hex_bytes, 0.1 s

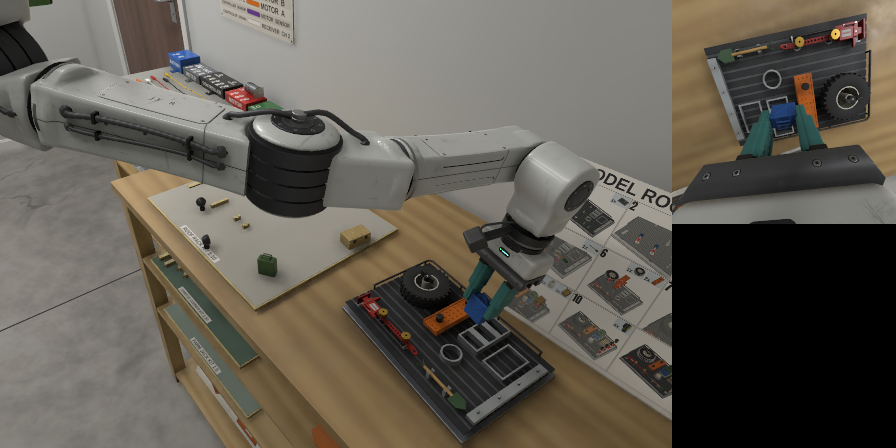R 246 528 511, -21 98 -1, -52 -10 85, 34. Base. Camera 649, 2 60 80, 100 -3 0

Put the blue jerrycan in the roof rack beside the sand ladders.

7E97DE87D8047FF7F3B2E800800800
